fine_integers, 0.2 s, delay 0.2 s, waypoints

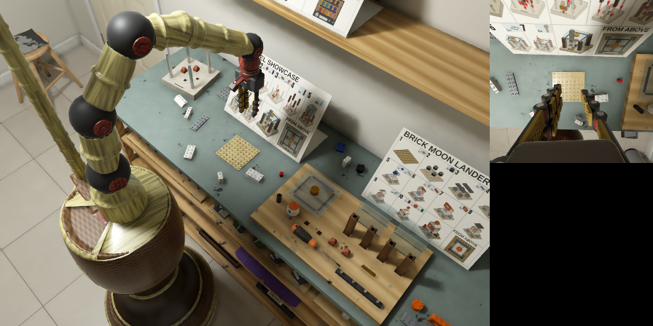R 573 18 226, 0 1 -100, 22 -97 -1, 36. Base. Camera -52 -788 1298, 35 47 -81, 79 -61 -1
57317,1792,22576,-31095,-3518,5,3575,0,0,0

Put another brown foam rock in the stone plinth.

56899,-4875,22044,-31095,-4593,112,3575,18,56,1
